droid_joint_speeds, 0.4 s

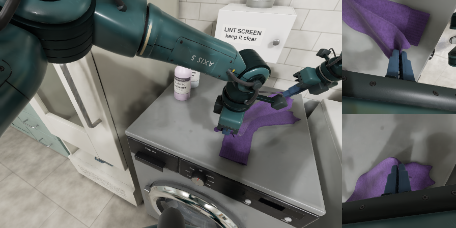R joints 88 58 -85 61 -77 64 -3, 622 -436 940, 45 26 -86, 10 -97 -24, 2. L joints 119 -16 -118 76 -64 59 -34, 440 -161 939, 22 -10 -97, -87 42 -24, 4. Torso joints 340. Base. Head 0 41. Camera 113 0 1276, 76 0 -65, 0 -100 0

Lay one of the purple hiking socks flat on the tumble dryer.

[-0.27, 0.09, 0.05, -0.15, 0.24, -0.15, -0.35, 1.00, -0.40, -0.11, 0.14, 0.05, -0.65, 0.05, 0.46, 1.00, -0.002, 0.000, 0.000, 0.000, 0.00, 0.00]
